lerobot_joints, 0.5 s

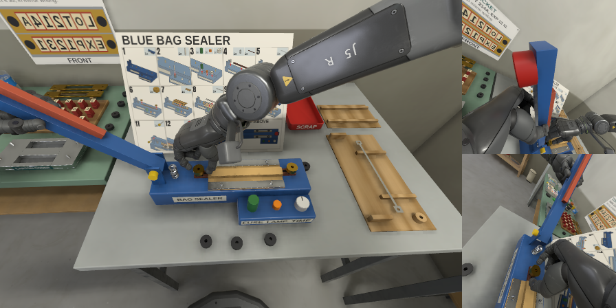R joints 145 13 -134 111 -34 16 158, 427 44 90, -1 0 -100, 27 96 0, 18, tips 15 24 125, 15 70 125, 7 44 74, -10 40 66, -21 39 60. L joints 99 97 -85 117 163 -36 11, 433 269 242, -3 -99 -17, -100 3 0, 16, tips 15 -25 124, 15 -66 126, 6 -45 62, -10 -43 55, -22 -41 51. Torso joints 172. Base. Head -4 40. Camera 167 -4 447, 63 -6 -77, -7 -100 1
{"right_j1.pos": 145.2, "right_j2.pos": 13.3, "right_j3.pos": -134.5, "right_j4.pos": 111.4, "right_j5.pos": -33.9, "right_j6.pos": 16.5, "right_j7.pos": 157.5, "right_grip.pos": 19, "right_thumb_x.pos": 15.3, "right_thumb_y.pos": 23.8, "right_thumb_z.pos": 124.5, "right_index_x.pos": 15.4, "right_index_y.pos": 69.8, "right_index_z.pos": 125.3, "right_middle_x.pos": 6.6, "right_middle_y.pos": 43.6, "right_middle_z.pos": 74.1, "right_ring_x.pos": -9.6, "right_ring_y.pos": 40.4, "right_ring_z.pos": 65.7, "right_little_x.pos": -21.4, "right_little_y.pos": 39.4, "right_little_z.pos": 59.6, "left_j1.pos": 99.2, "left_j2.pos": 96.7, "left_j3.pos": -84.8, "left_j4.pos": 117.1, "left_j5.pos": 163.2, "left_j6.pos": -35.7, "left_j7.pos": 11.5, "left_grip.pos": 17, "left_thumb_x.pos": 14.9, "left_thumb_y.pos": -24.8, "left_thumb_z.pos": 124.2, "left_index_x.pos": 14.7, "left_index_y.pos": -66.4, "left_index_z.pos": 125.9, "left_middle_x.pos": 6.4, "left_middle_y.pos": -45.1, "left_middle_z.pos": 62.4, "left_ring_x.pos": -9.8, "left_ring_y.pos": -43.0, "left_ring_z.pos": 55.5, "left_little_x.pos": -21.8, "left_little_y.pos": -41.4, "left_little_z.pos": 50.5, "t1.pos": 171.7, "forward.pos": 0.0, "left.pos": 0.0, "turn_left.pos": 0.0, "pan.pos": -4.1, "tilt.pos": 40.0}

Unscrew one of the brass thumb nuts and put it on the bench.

{"right_j1.pos": 145.4, "right_j2.pos": 13.1, "right_j3.pos": -134.3, "right_j4.pos": 111.5, "right_j5.pos": -33.9, "right_j6.pos": 16.5, "right_j7.pos": 157.5, "right_grip.pos": 19, "right_thumb_x.pos": 15.1, "right_thumb_y.pos": 23.9, "right_thumb_z.pos": 124.5, "right_index_x.pos": 15.3, "right_index_y.pos": 69.0, "right_index_z.pos": 125.2, "right_middle_x.pos": 6.6, "right_middle_y.pos": 43.7, "right_middle_z.pos": 74.3, "right_ring_x.pos": -9.7, "right_ring_y.pos": 40.7, "right_ring_z.pos": 64.9, "right_little_x.pos": -21.3, "right_little_y.pos": 39.0, "right_little_z.pos": 59.3, "left_j1.pos": 99.2, "left_j2.pos": 96.8, "left_j3.pos": -84.8, "left_j4.pos": 117.0, "left_j5.pos": 163.2, "left_j6.pos": -35.8, "left_j7.pos": 11.6, "left_grip.pos": 1, "left_thumb_x.pos": 17.2, "left_thumb_y.pos": -39.7, "left_thumb_z.pos": 121.0, "left_index_x.pos": 16.8, "left_index_y.pos": -50.8, "left_index_z.pos": 121.6, "left_middle_x.pos": 6.4, "left_middle_y.pos": -45.2, "left_middle_z.pos": 62.3, "left_ring_x.pos": -9.9, "left_ring_y.pos": -43.2, "left_ring_z.pos": 55.1, "left_little_x.pos": -21.4, "left_little_y.pos": -41.4, "left_little_z.pos": 50.6, "t1.pos": 171.9, "forward.pos": 0.1, "left.pos": -0.1, "turn_left.pos": 0.0, "pan.pos": -4.0, "tilt.pos": 40.0}
